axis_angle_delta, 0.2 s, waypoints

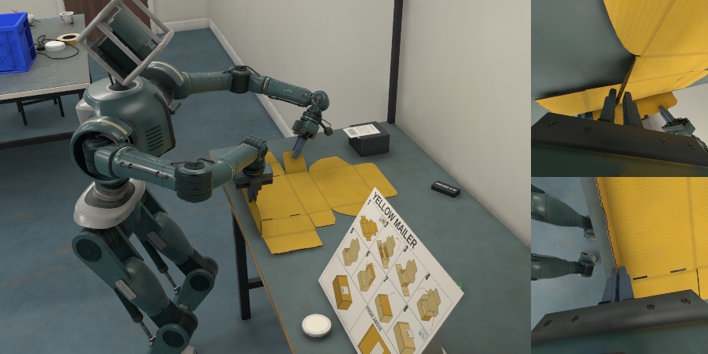R 393 -7 74, -14 25 -96, 90 44 -1, 3. L 473 304 58, -36 -59 -73, 43 -79 43, 13. Base. Camera 788 -1571 1090, -19 84 -51, 98 19 -4

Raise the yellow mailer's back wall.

right position: -0.2 0.2 -0.6; rotation: -0.85 -0.39 0.36 1.4; gripper: 0.0
left position: 0.5 -0.9 -0.6; rotation: 0.45 0.87 -0.20 14.9; gripper: 1.3
base: 0.0 0.0 0.0
